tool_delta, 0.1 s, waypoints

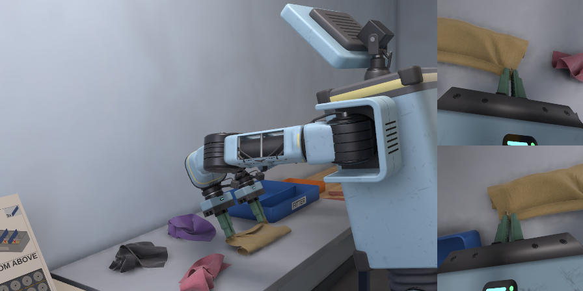R 125 485 1578, 36 89 -27, -60 0 -80, 6. L 12 482 1434, 35 90 -26, -61 1 -79, 6. Base. Camera 534, -1 14 99, 100 5 0

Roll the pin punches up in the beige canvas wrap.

R499500501500499500498 L499500502500499500498 B500500500
